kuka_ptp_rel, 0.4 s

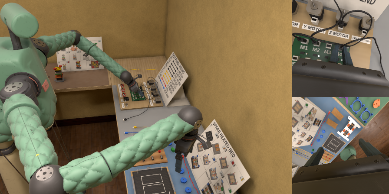R joints 98 74 -90 97 -87 97 -117, 730 -596 433, 0 0 -100, -65 -76 0, 110. L joints 58 69 -90 107 34 -43 63, 751 456 49, 59 0 -81, -1 -100 0, 14. Torso joints 812. Base. Camera 423 -1307 1246, 17 81 -56, 98 -19 2

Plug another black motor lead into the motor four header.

R: PTP_REL {A1 0.01, A2 0.13, A3 0.01, A4 0.13, A5 0.00, A6 -0.03, A7 0.00}
L: PTP_REL {A1 0.30, A2 0.56, A3 0.43, A4 0.92, A5 0.09, A6 -0.51, A7 -0.05}
L: GRIP(0.0)
